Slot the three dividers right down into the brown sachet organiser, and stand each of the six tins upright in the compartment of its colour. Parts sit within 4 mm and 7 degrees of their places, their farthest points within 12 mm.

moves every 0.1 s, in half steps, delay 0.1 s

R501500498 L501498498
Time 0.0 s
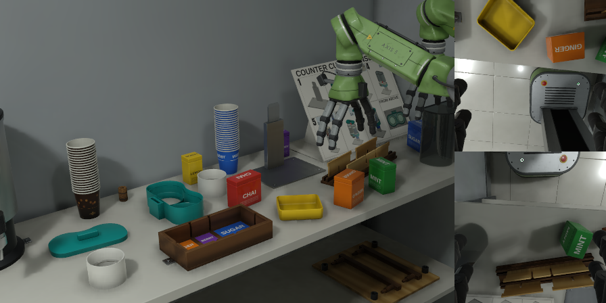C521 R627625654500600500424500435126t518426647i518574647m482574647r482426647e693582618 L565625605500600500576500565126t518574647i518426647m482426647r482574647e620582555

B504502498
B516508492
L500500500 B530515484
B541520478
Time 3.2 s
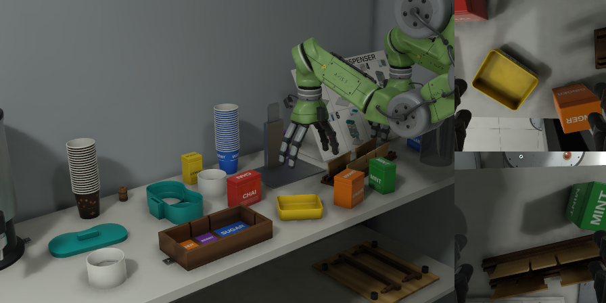C521 R612645669500600500419500442126t518426647i518574647m482574647r482426647e674601628 L545645626500600500581500558126t518574647i518426647m482426647r482574647e595602571

hold
R496490511 L503500502500510500500t500496500i500504500m500504500r500496500
R487480525e475498518 L509500508500522500500t500490500i500510500m500510500r500490500
R480462549e457488533 L518502517500540500500t500488500i500512500m500512500r500488500
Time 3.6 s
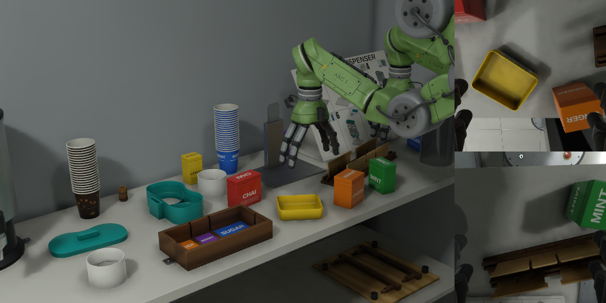C521 R610643671500600500419500442126t518426647i518574647m482574647r482426647e672601629 L546645627500600500585500552123t518570647i518430647m482430647r482569647e595602571

R475448569e448474546 L525502524500558500500t500490500i500511500m500511500r500489500
R474432587e441460556 L529502529500572500500t500493500i500511500m500511500r500489500
R478428596e440456567 L532502533500578500500t500494500i500511500m500511500r500489500
R486424603502502501500e447448571 L534504534500580500500t500495500i500511500m500511500r500489500
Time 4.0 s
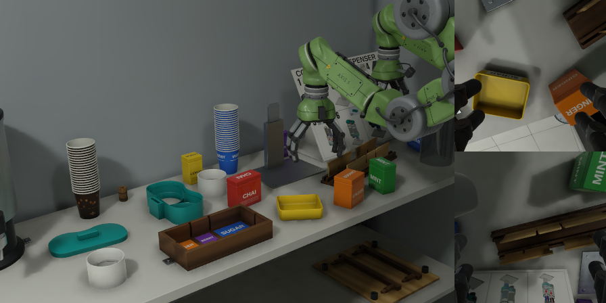C521 R605631688500600499419500442126t518426647i518574647m482574647r482426647e660594641 L551646632499600500600501507097t518558647i518445647m482445647r482555647e595605572

R494424605502508501500e471470541 L534504534501582498500t500494500i500511500m500511500r500489500e498498511
R503428606502514501500 L534504534501582498500t500493500i500511500m500511500r500489500
R508432609500520500500 L535506532501582498500t500492500i500511500m500511500r500489500
R513436612500528500500 L535508532500582500500t500492500i500512500m500512500r500488500
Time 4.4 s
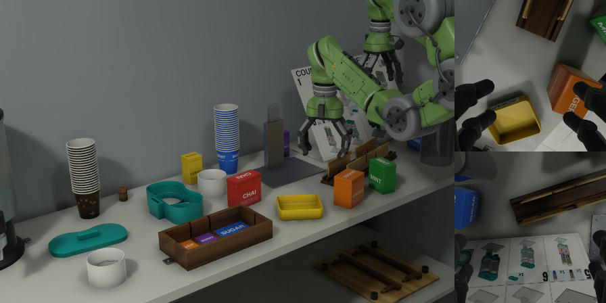C521 R605616710500600499414500449126t518426647i518574647m482574647r482426647e652581656 L558647640500600500587500451076t518550647i518458647m482458647r482542647e594606575

R515442613503532499500 L532506533500582500500t500491500i500512500m500512500r500488500
R516446614503532499500 L532506533500582500500t500491500i500512500m500512500r500488500
R516450614502532501500e483436583 L534506534501582498500t500491500i500512500m500512500r500488500
R513456608503532502500 L534506534501582498500t500489500i500506500m500506500r500494500
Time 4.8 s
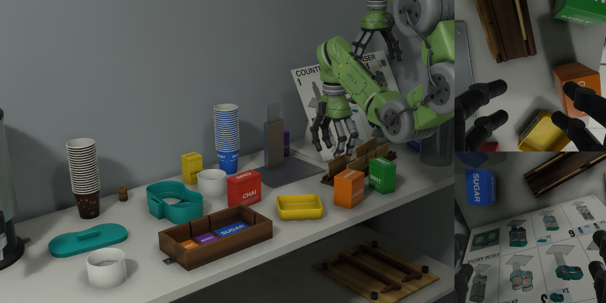C521 R608605734500600498405500470126t518426647i518574647m482574647r482426647e647568674 L565649647500600500545500410051t518539647i518471647m482471647r482529647e593608579

R509464596503530502500 L532506533500582500500t500488500i500505500m500505500r500495500
R504478572504522500500 L535506532500582500500t500488500
R502488548504514500500 L535506532501582498500t500495498i500511497m500511497r500489497
R499498521 L533506531501582498500t500498500i500501500m500501500r500499500
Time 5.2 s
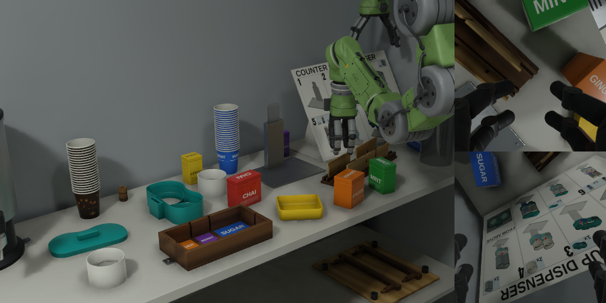C521 R610600751500600499401500485126t518426647i518574647m482574647r482426647e645559686 L571650654500600500487500401032t518526647i518477647m482477647r482523647e593611584

R500498504502502501500 L530506532501582498500t500498500
L532506533500582500500
L532506533500582500500
L533506531500582500500
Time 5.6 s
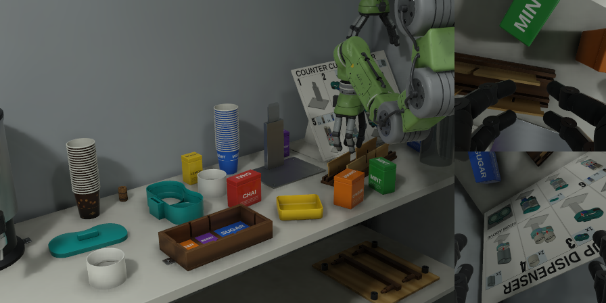C521 R610600752500600500401500486126t518426647i518574647m482574647r482426647e645559686 L578652661500600499434499425031t518524647i518477647m482477647r482523647e594613589

L533506531501582498500
L532506533501582498500
L532506533503582499500
L533508531503582499500
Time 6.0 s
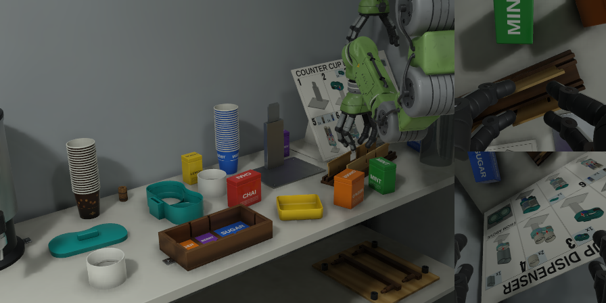C521 R609600752500600500401500486126t518426647i518574647m482574647r482426647e645559686 L585653668500600499403500474031t518524647i518477647m482477647r482523647e595615596

L533508531500582500500
L532510533500582500500
L532512533501580498500
L529512529501576498500
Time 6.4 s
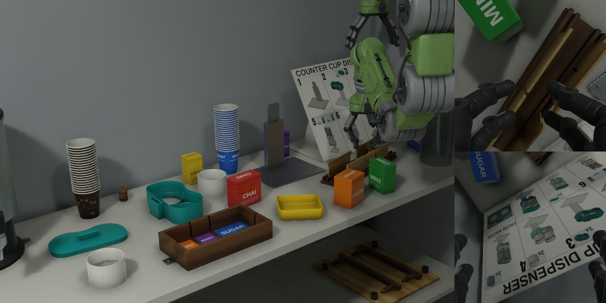C521 R610600752500600500401500486126t518426647i518574647m482574647r482426647e645559686 L591656675500600499405500531031t518524647i518477647m482477647r482523647e596616602

L527510525503568499500
L518506517502550501500
L513504510502532501500
L505500503500516500500
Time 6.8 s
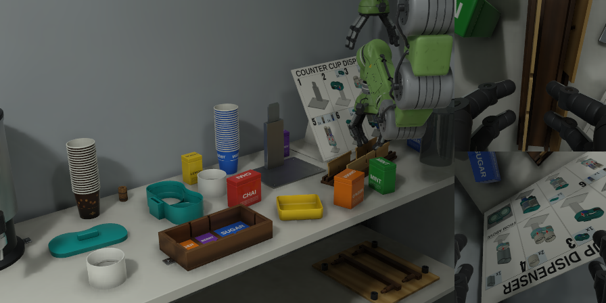C521 R610600752500600500401500486126t518426647i518574647m482574647r482426647e645559686 L596658680499600500423500564031t518524647i518477647m482477647r482523647e598617606

L503498499
hold
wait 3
R499498495 L498498496
R500496493
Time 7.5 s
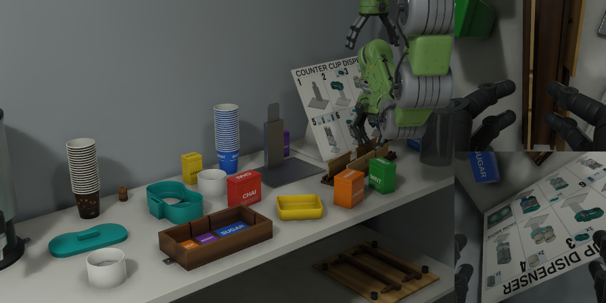C521 R610600752500600500401500486126t518426647i518574647m482574647r482426647e645559686 L596658680500600500425500566031t518524647i518477647m482477647r482523647e598617606

hold
L500498496
hold
hold
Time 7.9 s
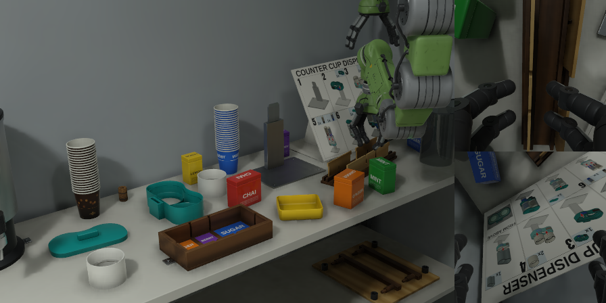C521 R609600751500600500401500486126t518426647i518574647m482574647r482426647e645559686 L596658680500600500425500566031t518524647i518477647m482477647r482523647e598617606

L501514498t500495500i500506500m500506500r500494500
L501532498503500499500
L501540498t500495500
L499538497t500495500i500506500m500506500r500494500
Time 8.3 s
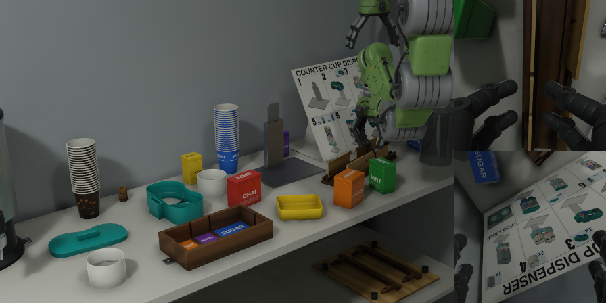C521 R609600751500600500401500486126t518426647i518574647m482574647r482426647e645559686 L596662680500600500425500566022t518519647i518481647m482481647r482519647e598619604

L499528497t500495500i500506500m500506500r500494500
L499516497t500495500i500506500m500506500r500494500
Lt500495500i500506500m500506500r500494500
Lt500495500i500506500m500506500r500494500
